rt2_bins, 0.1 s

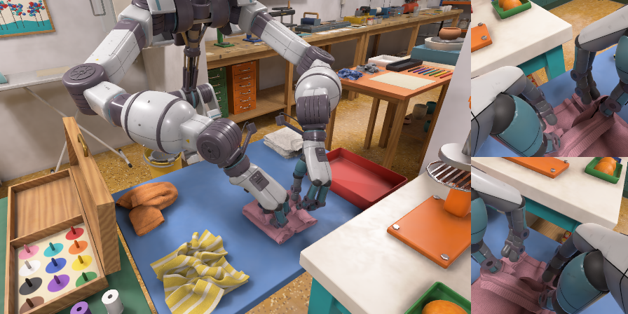R 857 -239 61, -18 28 -94, 98 17 -14, 14, tips 21 40 154, 30 75 154, 6 75 155. L 860 -141 57, -18 -27 -95, -97 18 14, 14, tips 22 -40 153, 30 -75 154, 6 -75 155. Base. Camera 1302 -621 585, -73 46 -51, 55 83 -5

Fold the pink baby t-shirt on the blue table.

0 127 128 129 128 124 127 212 128 126 128 128 131 128 128 131 128 127 128 129 128 123 128 216 128 131 128 128 126 128 128 125 129 128 128 128
